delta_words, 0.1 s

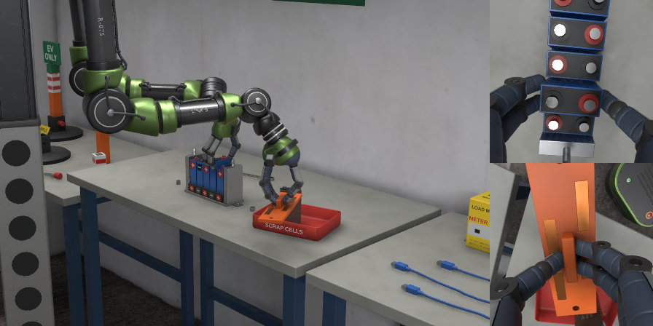R 88 567 1688, 0 100 0, -95 0 30, 6, tips 0 -13 145, 12 10 146, -12 10 146. L -72 589 2090, -17 97 17, 73 0 68, 50, tips 0 33 145, 12 -34 147, -12 -34 146. Base. Camera 708, 0 27 96, 100 0 0

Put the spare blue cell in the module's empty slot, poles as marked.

R right 0 close 6t500513495i500487494m500487494 L down 14 tipaway 0 close 15t500479494i500518496m500519496 B500500500
